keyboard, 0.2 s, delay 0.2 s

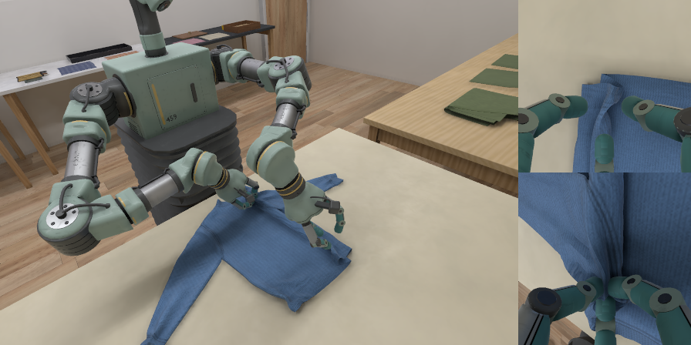R -69 567 648, 44 80 41, -85 52 -10, 3, tips 0 -8 147, 9 6 147, -8 6 148. L 115 510 438, 50 86 -9, -27 6 -96, 35, tips 0 26 147, 22 -13 147, -22 -13 146. Base. Camera 601, -5 59 80, 100 8 0

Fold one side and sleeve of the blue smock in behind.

R> z24
